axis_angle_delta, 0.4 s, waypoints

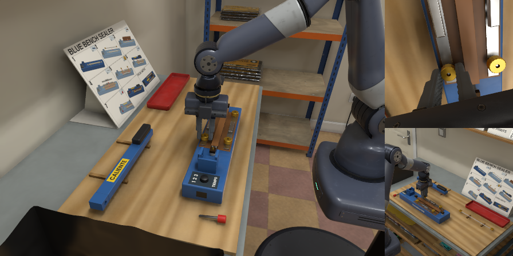R 507 87 947, 0 0 -100, -99 -11 0, 22. Base. Camera 381 759 1408, 20 -82 -54, -97 -25 2

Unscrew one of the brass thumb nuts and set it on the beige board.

position: 0.0 -0.1 0.0; rotation: 0.00 0.00 1.00 55.2; gripper: 1.2
base: 0.0 0.0 0.0
